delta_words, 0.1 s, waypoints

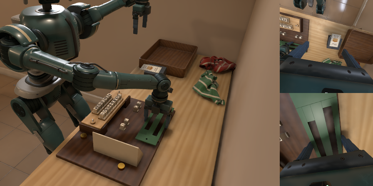R 115 684 798, 0 100 0, 92 0 -39, 89. L 23 380 1169, 0 100 0, 38 0 92, 110. Base. Camera 715, 3 55 83, 100 -6 0

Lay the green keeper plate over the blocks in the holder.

R left 23 up 27 away 5 tipaway 0 close 10 L near 1 B500499500
